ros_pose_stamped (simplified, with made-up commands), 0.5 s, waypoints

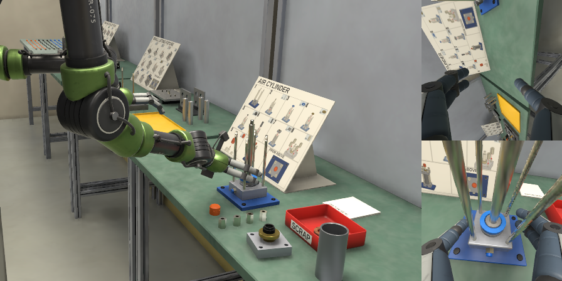R 573 10 70, 88 1 -47, 11 -97 19, 82, tips 0 -50 145, 12 50 146, -12 49 147. L 365 226 188, 82 14 -56, -58 29 -77, 80, tips 0 49 145, 12 -47 147, -12 -48 147. Base. Camera -93 -1100 569, 43 85 -30, 90 -44 4
right_pose: {position: {x: 0.5726, y: 0.0100, z: 0.0704}, orientation: {x: 0.851, y: 0.099, z: 0.513, w: 0.053}}
right_gripper: {position: 0.0819}
right_thumb: {thumb_x: 0.0000, thumb_y: -0.0497, thumb_z: 0.1453}
right_index: {index_x: 0.0115, index_y: 0.0498, index_z: 0.1462}
right_middle: {middle_x: -0.0115, middle_y: 0.0489, middle_z: 0.1468}
left_pose: {position: {x: 0.3649, y: 0.2259, z: 0.1879}, orientation: {x: -0.551, y: 0.691, z: -0.228, w: 0.409}}
left_gripper: {position: 0.0796}
left_thumb: {thumb_x: 0.0000, thumb_y: 0.0491, thumb_z: 0.1452}
left_index: {index_x: 0.0115, index_y: -0.0475, index_z: 0.1468}
left_middle: {middle_x: -0.0115, middle_y: -0.0477, middle_z: 0.1466}
base: {forward: 0.0000, left: 0.0000, turn_left: 0.000}

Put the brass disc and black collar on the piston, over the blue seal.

right_pose: {position: {x: 0.4942, y: -0.0106, z: 0.0838}, orientation: {x: 0.850, y: 0.100, z: 0.514, w: 0.054}}
right_thumb: {thumb_x: 0.0000, thumb_y: -0.0499, thumb_z: 0.1453}
right_index: {index_x: 0.0115, index_y: 0.0494, index_z: 0.1462}
right_middle: {middle_x: -0.0115, middle_y: 0.0486, middle_z: 0.1468}
left_pose: {position: {x: 0.3639, y: 0.2256, z: 0.1883}, orientation: {x: -0.551, y: 0.690, z: -0.228, w: 0.410}}
left_gripper: {position: 0.0802}
left_thumb: {thumb_x: 0.0000, thumb_y: 0.0494, thumb_z: 0.1452}
left_index: {index_x: 0.0115, index_y: -0.0472, index_z: 0.1469}
left_middle: {middle_x: -0.0115, middle_y: -0.0478, middle_z: 0.1470}
base: {forward: 0.0001, left: 0.0000, turn_left: 0.000}
